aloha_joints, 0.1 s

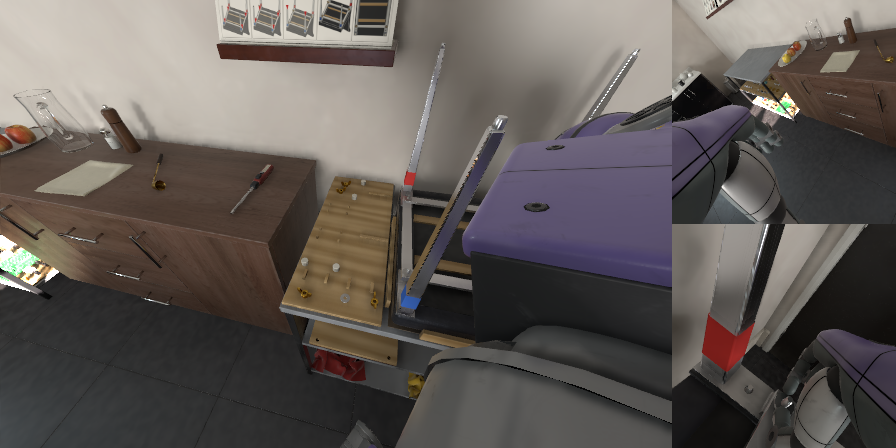R joints 95 106 -124 51 92 -50 102, -14 -819 81, 2 -3 -100, -83 -56 0, 8, tips 18 30 107, 18 62 108, 7 45 64, -10 43 57. L joints 26 125 38 76 117 -89 8, 435 408 590, 0 0 -100, -100 0 0, 96, tips 15 12 123, 21 -106 124, 4 -106 125, -13 -107 122. Torso joints 395. Base. Head -50 45. Camera 150 -62 534, 45 -54 -71, -77 -64 0
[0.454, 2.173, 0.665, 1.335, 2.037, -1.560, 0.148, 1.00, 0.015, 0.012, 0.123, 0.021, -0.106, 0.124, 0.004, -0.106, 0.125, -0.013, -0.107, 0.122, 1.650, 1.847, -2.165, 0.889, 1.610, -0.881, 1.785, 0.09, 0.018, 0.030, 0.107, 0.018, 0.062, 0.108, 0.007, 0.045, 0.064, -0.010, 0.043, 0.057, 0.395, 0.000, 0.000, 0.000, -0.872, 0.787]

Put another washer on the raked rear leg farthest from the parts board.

[0.454, 2.174, 0.666, 1.336, 2.037, -1.560, 0.149, 1.00, 0.015, 0.012, 0.123, 0.021, -0.106, 0.124, 0.004, -0.106, 0.125, -0.013, -0.107, 0.122, 1.657, 1.838, -2.187, 0.881, 1.623, -0.871, 1.783, 0.00, 0.017, 0.032, 0.105, 0.019, 0.055, 0.105, 0.007, 0.045, 0.064, -0.010, 0.042, 0.058, 0.395, 0.000, 0.000, 0.000, -0.871, 0.787]
